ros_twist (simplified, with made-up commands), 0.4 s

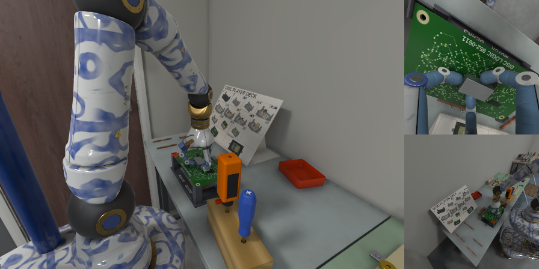R 381 129 67, 1 2 -100, 20 98 2, 34, tips 0 -25 131, 22 11 132, -23 11 132. Base. Camera 38 -328 437, 56 73 -40, 79 -61 0

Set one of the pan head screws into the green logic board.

twist: {linear: {x: 0.000, y: 0.000, z: 0.017}, angular: {x: 0.00, y: 0.00, z: 0.00}}
gripper: {position: 0.038}
thumb: {thumb_x: 0.000, thumb_y: 0.000, thumb_z: 0.000}
index: {index_x: 0.000, index_y: 0.000, index_z: 0.000}
middle: {middle_x: 0.000, middle_y: 0.000, middle_z: 0.000}
cmd_vel: {linear: {x: 0.000, y: 0.000}, angular: {z: 0.000}}
